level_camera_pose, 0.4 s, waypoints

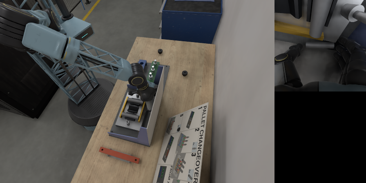R 12 811 457, 28 96 0, 8 -2 100, 113, tips 0 -71 176, 30 67 178, 0 66 178, -30 61 178. Camera 849, -9 83 55, 99 11 0
R503703364528596500508498600113t500500500i500500500m500500500r500500500

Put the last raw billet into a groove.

R504705364528596500508498600114r500501500
